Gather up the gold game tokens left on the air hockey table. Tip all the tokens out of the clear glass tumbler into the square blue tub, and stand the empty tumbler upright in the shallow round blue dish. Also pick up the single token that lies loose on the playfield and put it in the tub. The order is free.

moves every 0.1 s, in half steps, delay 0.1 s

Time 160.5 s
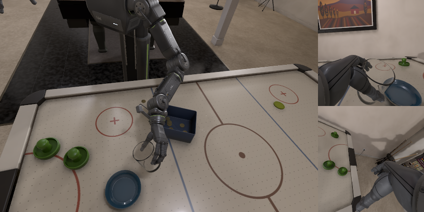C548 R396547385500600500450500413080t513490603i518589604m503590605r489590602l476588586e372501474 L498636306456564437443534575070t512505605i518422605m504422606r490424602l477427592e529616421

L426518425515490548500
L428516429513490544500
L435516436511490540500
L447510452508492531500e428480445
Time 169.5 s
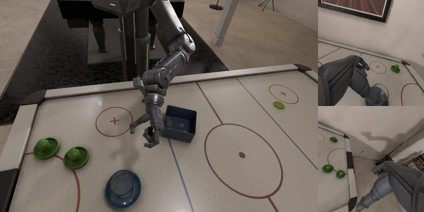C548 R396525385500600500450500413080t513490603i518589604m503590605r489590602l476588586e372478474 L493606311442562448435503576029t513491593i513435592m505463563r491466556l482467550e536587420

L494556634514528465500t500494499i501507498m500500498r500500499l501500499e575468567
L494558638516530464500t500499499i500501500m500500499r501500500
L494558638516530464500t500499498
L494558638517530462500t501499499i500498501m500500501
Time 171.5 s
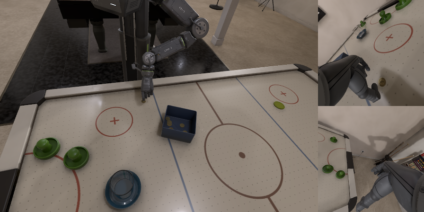C548 R396525385500600500450500413080t513490603i518589604m503590605r489590602l476588586e372478474 L492657402500600500501500600024t513486591i513436591m505463562r491467556l482467550e554582456

L500516504
hold
hold
hold
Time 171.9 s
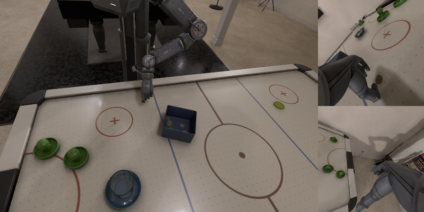C548 R396525385500600500450500413080t513490603i518589604m503590605r489590602l476588586e372478474 L492660402500600500501500600024t513486591i513436591m505463562r491467556l482467550e553583457

hold
hold
hold
L500500500
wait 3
L498514502500498500500e494508497
L498526502
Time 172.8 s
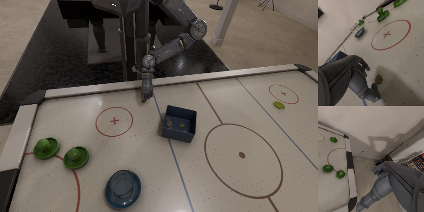C548 R396525385500600500450500413080t513490603i518589604m503590605r489590602l476588586e372478474 L492660402500600500501500600024t513486591i513436591m505463562r491467556l482467550e553583457

L498538502
L498540502
L498532504
L500522504
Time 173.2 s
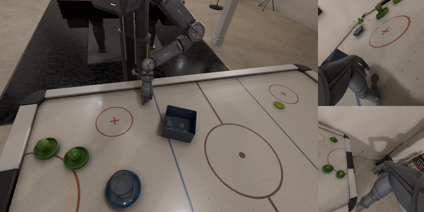C548 R396525385500600500450500413080t513490603i518589604m503590605r489590602l476588586e372478474 L492666402500600500500500600024t513486591i513436591m505463562r491467556l482467550e551586457

hold
hold
hold
hold
Lt501496500i501504501
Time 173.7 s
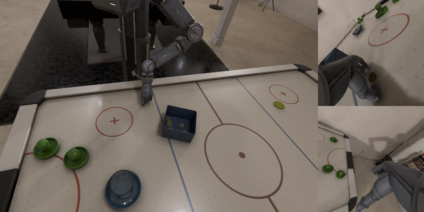C548 R396525385500600500450500413080t513490603i518589604m503590605r489590602l476588586e372478474 L491667402500600500500500600023t513486590i514436591m505463562r491467556l482467550e550587458

L500502502
L500500502i500504501
Lt500498500i500504501
Li500504501
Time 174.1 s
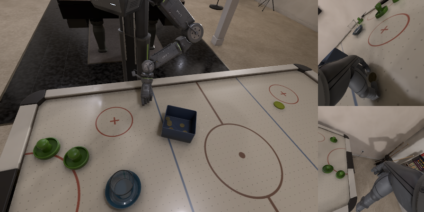C548 R396525385500600500450500413080t513490603i518589604m503590605r489590602l476588586e372478474 L491667402500600500500500600017t514482590i514441591m505463562r491467556l482467550e550587458

Lt500497500i500504501
Lt500497501i500504501
Lt501496501i501504501
Lt501496500i501504501
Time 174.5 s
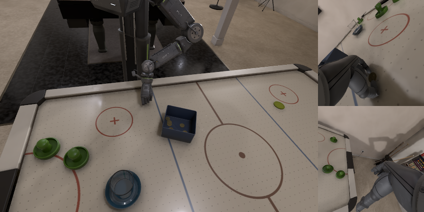C548 R396525385500600500450500413080t513490603i518589604m503590605r489590602l476588586e372478474 L491667402500600500500500600012t514479591i515446591m505463562r491467556l482467550e550587458

Lt500500499i500501500
Lt500497498i500503498m500500498r500499498l500500498
L500500502m500500497r500500497
Lt500496499i500504499
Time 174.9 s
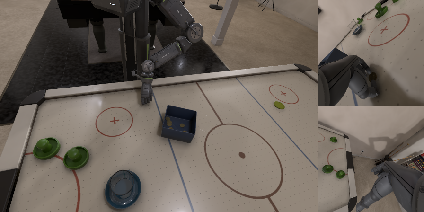C548 R396525385500600500450500413080t513490603i518589604m503590605r489590602l476588586e372478474 L491667402500600500500500600011t514478590i515445591m505463561r491466554l482467549e550587458

Li501505499m500500497r500500498l501500498
Lm500500497r500500498
Lr500500498l501500498
Lm500500497r500500498l500500498
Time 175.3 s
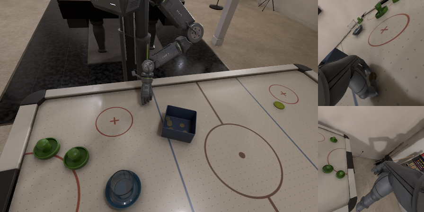C548 R396525385500600500450500413080t513490603i518589604m503590605r489590602l476588586e372478474 L491667402500600500500500600011t514478591i515446592m505463557r492467551l483467546e550587458

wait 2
L500498502
L500494502
L502480500i501506498m500499500r500499499l500499499
L504462498500498500500
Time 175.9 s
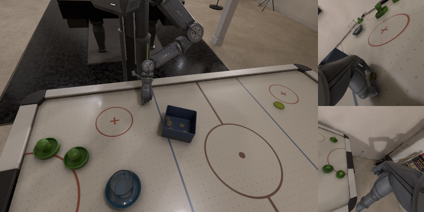C548 R396525385500600500450500413080t513490603i518589604m503590605r489590602l476588586e372478474 L491666402500600500500500600011t514478591i515446592m505463555r492467550l482467546e551586458

L515442490500492500500t500496498i501506497m500499498r500499498l500499499
L527428477500486500500
L545422459498478500500
L561424443500470498500r500499499l500499499e530446467
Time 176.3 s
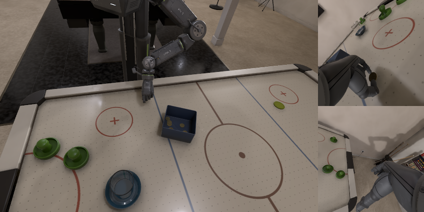C548 R396525385500600500450500413080t513490603i518589604m503590605r489590602l476588586e372478474 L494658400500600500496500600011t514478591i515446592m505462553r492465549l482466544e555581456

L575426430500464498500e528446465
L584430421500460500500e524448467
L588434418498458500500e519456474
L590438416498456498500e513466475
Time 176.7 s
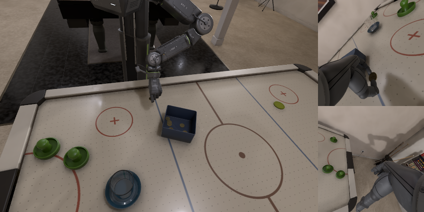C548 R396525385500600500450500413080t513490603i518589604m503590605r489590602l476588586e372479474 L506647389500600501477499597011t514478591i515446592m505462553r492465548l482465543e559572451

L592448416498454498500e507476475
L595458414500452498500e502486470
L597472411500452500500e496496465
L597484409500452500500e491502457
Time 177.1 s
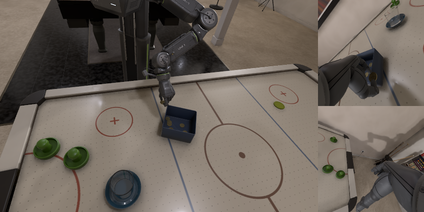C548 R396525385500600500450500413080t513490603i518589604m503590605r489590602l476588586e372478474 L520640375500600501454499589011t514478591i515446592m505462553r492465548l482465543e560569446

L591490414498456500500e487504454
L583494425498460498500e485504454
L565496443498468498500e488504462
L547498461498476498500
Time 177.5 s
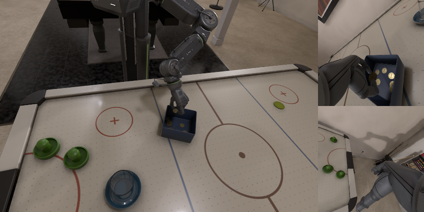C548 R396525385500600500450500413080t513490603i518589604m503590605r489590602l476588586e372478474 L534638362500600501435499576011t514478591i515446592m505462553r492465548l482465543e558570440

L527498477
hold
hold
hold
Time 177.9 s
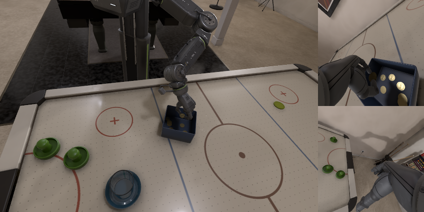C548 R396525385500600500450500413080t513490603i518589604m503590605r489590602l476588586e372479474 L538638358500600500429500571011t514478591i515446592m505462553r492465548l482465543e557570438

hold
L500514502
L500534502
L500570504
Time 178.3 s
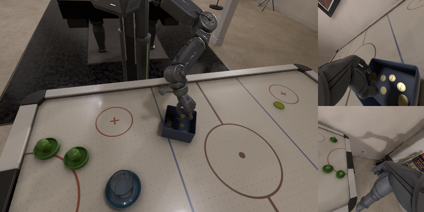C548 R396525385500600500450500413080t513490603i518589604m503590605r489590602l476588586e372479474 L538640358500600500429500571011t514478591i515446592m505462553r492465548l482465543e557571437

L500598502
L498610504
L498608504
L496582504
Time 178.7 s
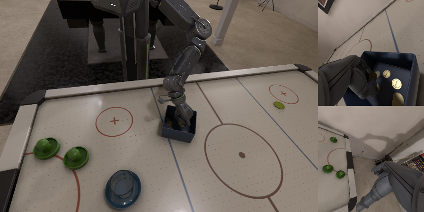C548 R396525385500600500450500413080t513490603i518589604m503590605r489590602l476588586e372479474 L539656357500600500429500570011t514478591i515446592m505462553r492465548l482465543e551580437

L498556504
L498528504
hold
hold
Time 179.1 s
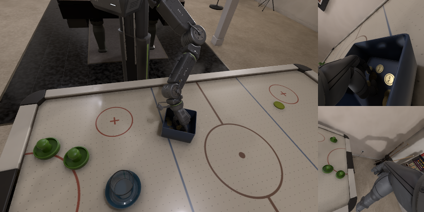C548 R396525385500600500450500413080t513490603i518589604m503590605r489590602l476588586e372479474 L538663358500600500429500571011t514478591i515446592m505462553r492465548l482465543e548585437

L500500502
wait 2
L500496502t500497498i501505498r500499499l500500499
L500494502t500499499i500502499r500500499l500500499
L500492502t500501500i500499500r500501500l500500501
L500490502t500502500r500500501l500500501e505488495
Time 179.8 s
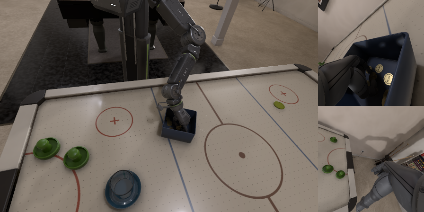C548 R396525385500600500450500413080t513490603i518589604m503590605r489590602l476588586e372479474 L538663358500600500429500571011t514478591i515446592m505462553r492464547l481465543e548585437

L500482502t500503500i500498500
L500470502t499506500i499493500m500501503r500500502l500500501
L500446502i499493500m500501506l501502504
L500420502m500501506r500502505
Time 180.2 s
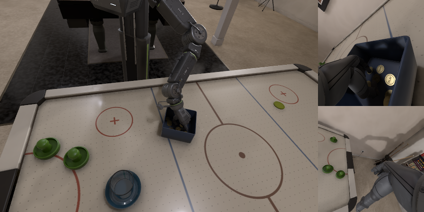C548 R396525385500600500450500413080t513490603i518589604m503590605r489590602l476588586e372478474 L538660358500600500429500571018t514482591i514441592m505463555r492465549l481465544e550581437

L500394502t500501500m500500505r500501504l500501502
L500374502m500500504l500500501
L498364502r500500503l500500501
L498360502l501500503
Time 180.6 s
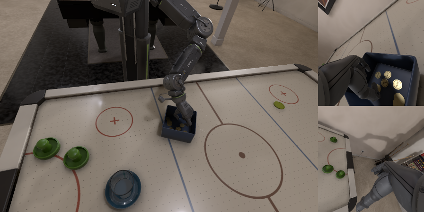C548 R396525385500600500450500413080t513490603i518589604m503590605r489590602l476588586e372478474 L539644358500600500429501570021t513484591i514438592m505463561r492466553l482467547e556571438

L498368502e525452511
L498382504e517466510
L498408504e511478507
L498434504e505488505
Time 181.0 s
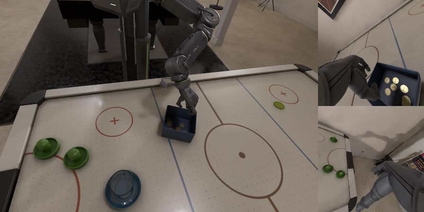C548 R396525385500600500450500413080t513490603i518589604m503590605r489590602l476588586e372479474 L538625358500600500429500571021t513484591i514438592m505463562r492466555l482467550e559565440

L500460502
hold
hold
hold
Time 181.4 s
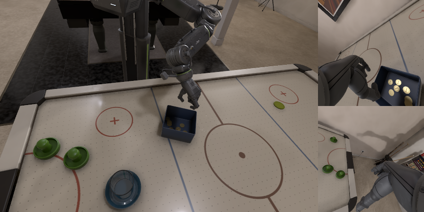C548 R396525385500600500450500413080t513490603i518589604m503590605r489590602l476588586e372478474 L538618358500600500429500571021t513484591i514438592m505463562r492466555l482467550e560565440

hold
hold
hold
hold
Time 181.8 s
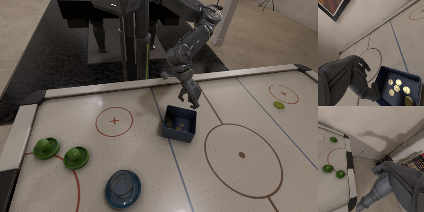C548 R396525385500600500450500413080t513490603i518589604m503590605r489590602l476588586e372478474 L538618358500600500429500571021t513484591i514438592m505463562r492466555l482467550e560565440

hold
hold
hold
hold
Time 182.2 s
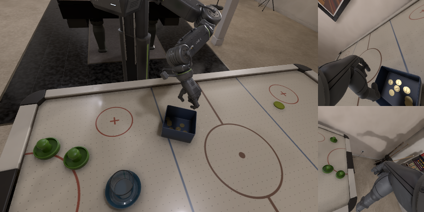C548 R396525385500600500450500413080t513490603i518589604m503590605r489590602l476588586e372478474 L538618358500600500429500571021t513484591i514438592m505463562r492466555l482467550e560565440

hold
hold
hold
hold
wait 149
done
